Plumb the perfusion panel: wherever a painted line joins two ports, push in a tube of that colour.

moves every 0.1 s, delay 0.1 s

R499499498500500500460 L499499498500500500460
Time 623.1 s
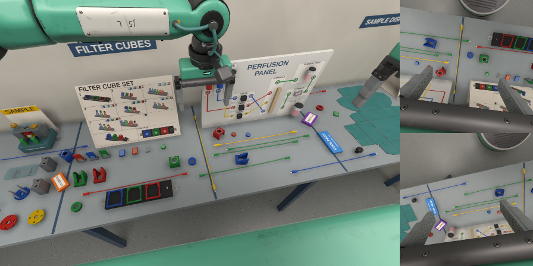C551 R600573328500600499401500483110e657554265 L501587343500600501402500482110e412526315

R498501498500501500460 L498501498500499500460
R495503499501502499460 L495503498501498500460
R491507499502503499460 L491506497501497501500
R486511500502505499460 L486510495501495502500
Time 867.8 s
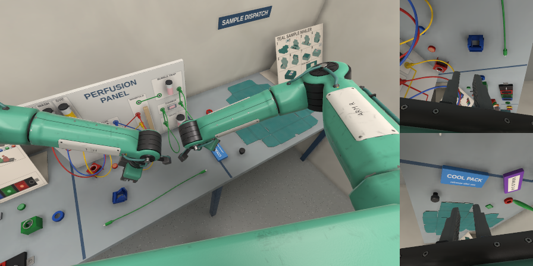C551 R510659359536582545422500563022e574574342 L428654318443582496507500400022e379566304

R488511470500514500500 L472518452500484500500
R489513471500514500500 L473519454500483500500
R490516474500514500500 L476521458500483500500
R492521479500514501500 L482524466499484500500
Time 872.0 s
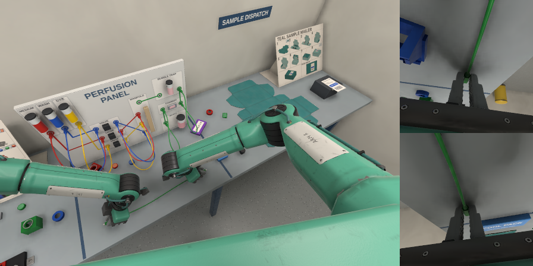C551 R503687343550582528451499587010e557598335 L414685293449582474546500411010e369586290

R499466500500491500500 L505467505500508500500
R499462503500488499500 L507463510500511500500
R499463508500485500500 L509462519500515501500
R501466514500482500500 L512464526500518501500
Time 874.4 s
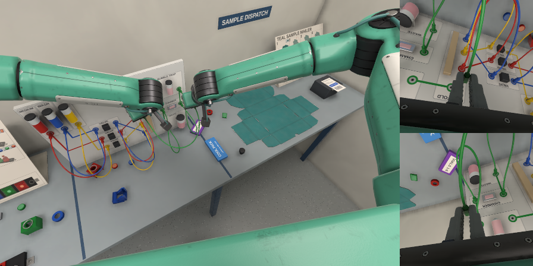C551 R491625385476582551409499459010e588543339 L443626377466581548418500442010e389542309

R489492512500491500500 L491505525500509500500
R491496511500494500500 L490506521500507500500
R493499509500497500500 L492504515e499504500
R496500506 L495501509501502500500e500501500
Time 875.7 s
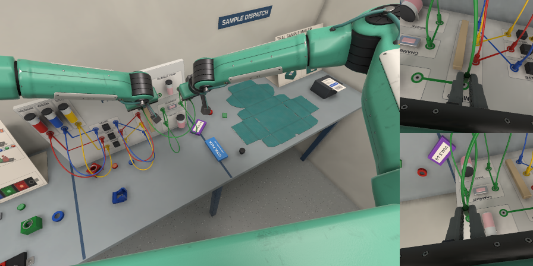C551 R487624390471583549413498452010e586542340 L439628386471581551413500450010e387543309

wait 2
L499499501
L497500504500500499500
L497500505
L497499504
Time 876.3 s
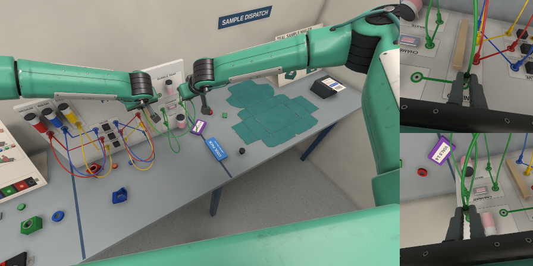C551 R487624390471583549413498452010e586542340 L438628387471581551413500450010e387543308

L498499504
L497499504
L496499505
L495499506
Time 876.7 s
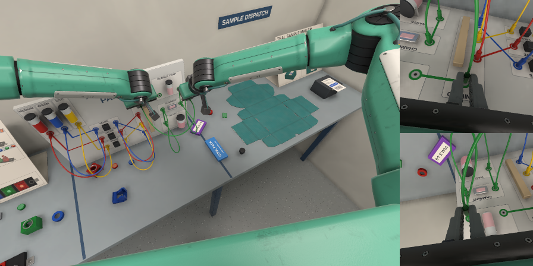C551 R487624390471582549413498452010e586542340 L437628389472582550413500450010e387544309

L493499509502499501500
L491499511503499502500
L490499512504499502500
L490499512504499502500
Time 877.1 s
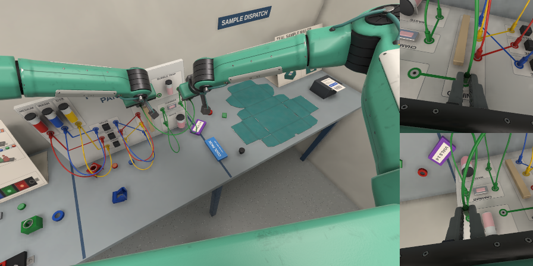C551 R487624391471582549413498452010e585542341 L436628391471581550413500450010e387544310

L490498512
L490498511
L493499508503499501500
L496499504502500501500
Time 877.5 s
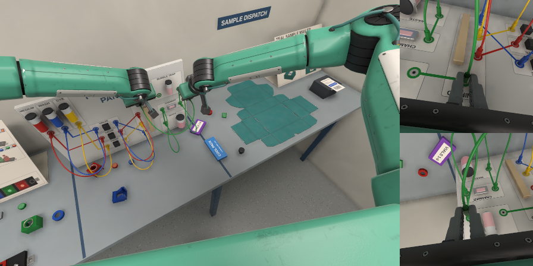C551 R487624391471582549413498452010e585543341 L436628392471581550413500450010e387545310

L498499501501500500500
L499499499
L500499498500500500500
hold
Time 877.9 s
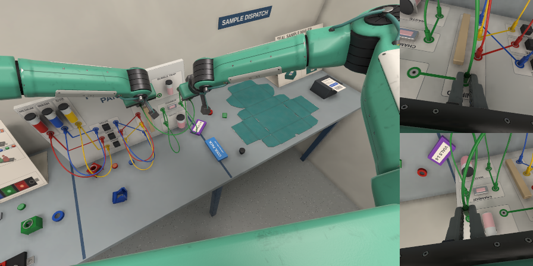C551 R487624391471583549413498452010e586542340 L437628390471581550413500450010e387544309

hold
L499499499500500500512
L499499500
L500498499
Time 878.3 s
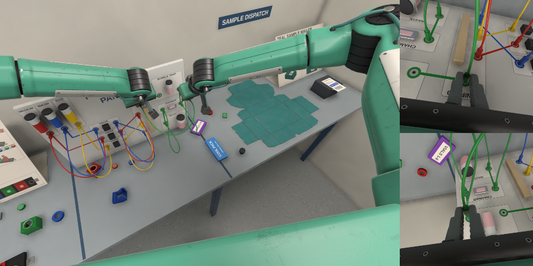C551 R487624390471583549413498452010e586542340 L436628390471582550413500450022e387544309

L502497495
R498499498 L504493490501499500500
R495499496 L506488485501498500500
R486500493 L505484476500495500500
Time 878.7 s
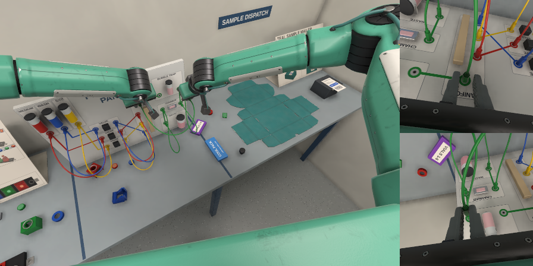C551 R487624390471583549413498452010e585542340 L438627388471581550414500449022e387542308

R476501490 L501482468499493500500
R466503489 L492483461500491500500
R459505491 L484484458500490500500
R459507498 L479485456500490500500
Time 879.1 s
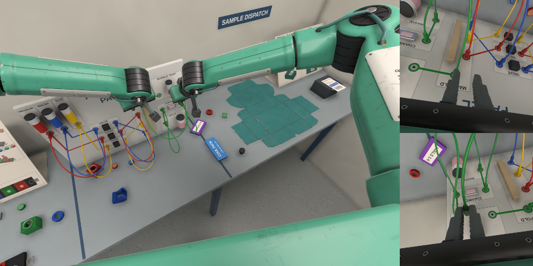C551 R476625387472583549413498452010e573544342 L436620374466581547420501440022e381537303

R464508507 L478486458499491500500e482487483
R474508516500500500500 L484487464499492501500e486489486
R483508520 L492488473500494501500e491493491
R491505517 L498493483500496500500
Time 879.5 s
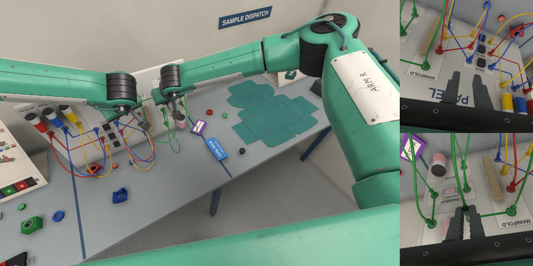C551 R462629391472583548412499452010e561549344 L430614359460581543427500431022e375533297

R495502511 L500495491
hold
R500499500
hold
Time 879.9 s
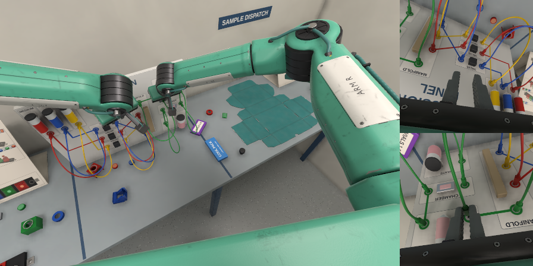C551 R460631396472583549412499452010e558550344 L429613355459581541429501429022e374532296

hold
hold
hold
L502499499
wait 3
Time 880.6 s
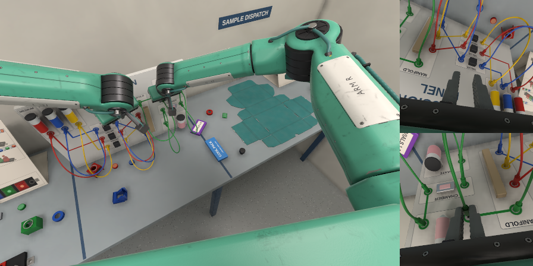C551 R460631395472583549412499452010e558550344 L429613355459581541429501429022e374532296

R500499502
R499500504
R498500504
R498499503
R498499503
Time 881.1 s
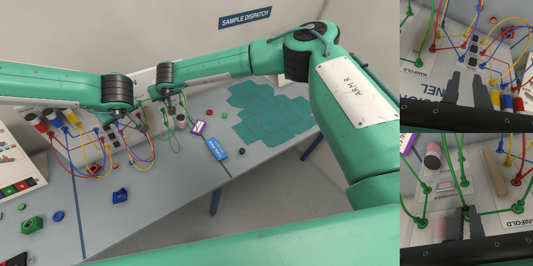C551 R459631397472583549412499452010e557551344 L429613355459581541429501429022e374532296

R498499504 L501499499
R498499505
R498499507
R497499510502501501500
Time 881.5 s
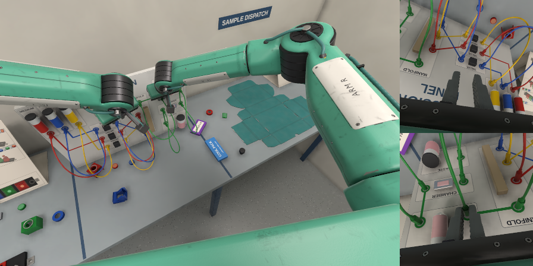C551 R458631399472583548413499451010e555552344 L429613356459581542429501429022e374532297

R496499513
R496499515504501502500
R496499516
hold
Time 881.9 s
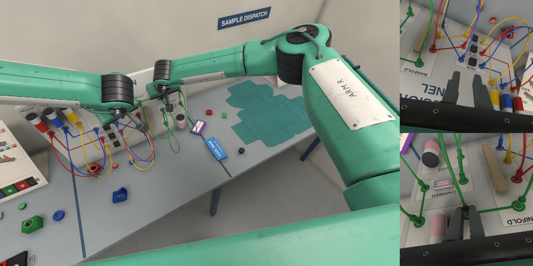C551 R457631401472583548412498452010e553553346 L429613356459581542429501429022e373533298

hold
R499498508503500501500
R500499505502500500500
R501499501501501500500
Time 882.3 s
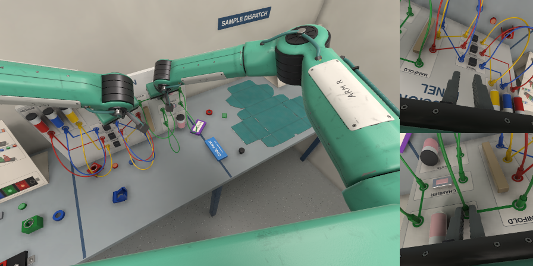C551 R457631401472583548413499451010e554552345 L429613356459581541429501429022e374533298

R501499499
R501499499500500500500
hold
R501499499
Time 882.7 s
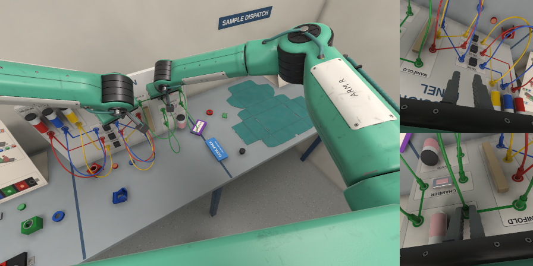C551 R457631400472583548413499452010e555552344 L429613356459581541429501429022e374532297

hold
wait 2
R502499498
hold
hold
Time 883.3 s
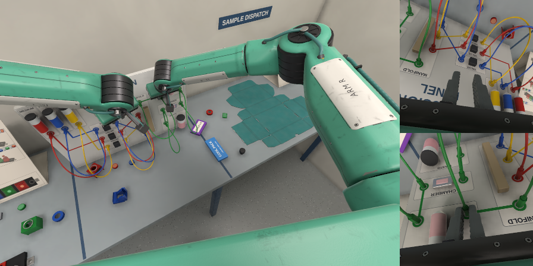C551 R458631400472583548413499452010e555552344 L429613355459581541429501429022e374532296

R502499499500500500512
hold
R502498498
R502496496
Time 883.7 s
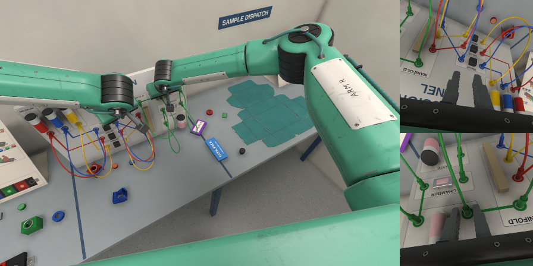C551 R458631400472583548413499451022e555552344 L429613355459581541429501429022e374532296

R505491491
R508487485
R512483476
R514481468
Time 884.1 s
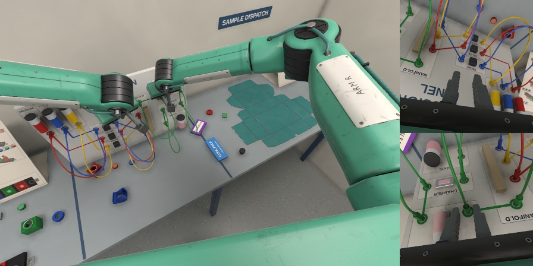C551 R461626394472583548413499451022e560547344 L429613355459581541429501429022e374532296

R514478462
R512476458e516478496
R513473456
R517471457500501500500
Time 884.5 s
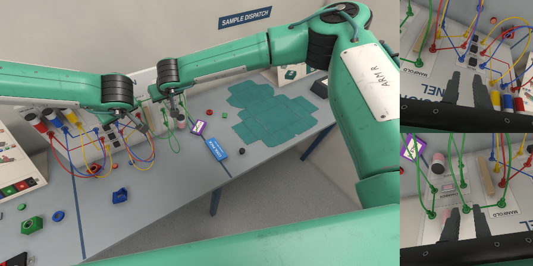C551 R466616377472583549413499452022e568538342 L429613355459581541429501429022e374532296

R523471462
R527474468
R524481478
R517487487
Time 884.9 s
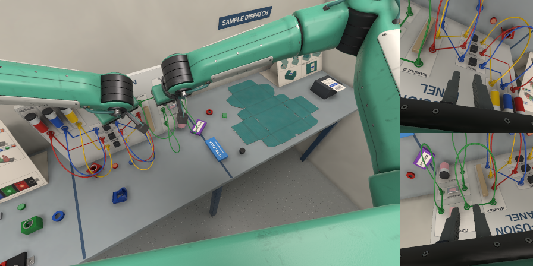C551 R475607365472583549412499452022e579530339 L429613356459581541429501429022e374532297

R509494494
hold
hold
R500499499
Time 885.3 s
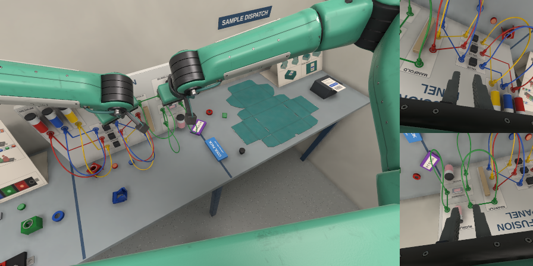C551 R478605363472583549412499452022e581529338 L429613356459581541429501429022e374532297

hold
hold
hold
R500499499
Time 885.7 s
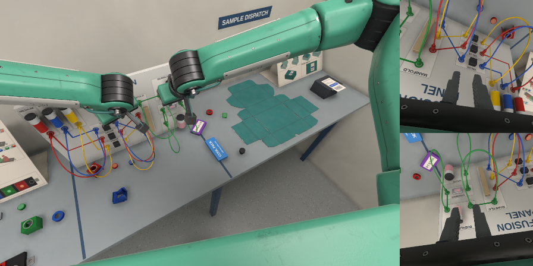C551 R478604363472583549412499452022e581529338 L429613356459581541429501429022e374532297

hold
hold
hold
hold
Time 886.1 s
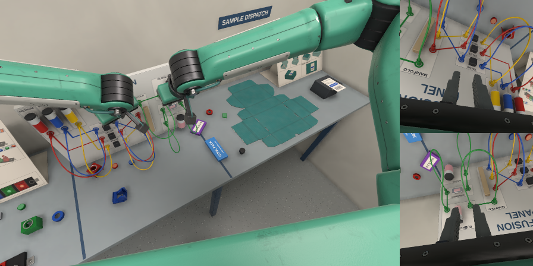C551 R478604363472583549412499452022e581529338 L429613356459581541429501429022e374532297

done
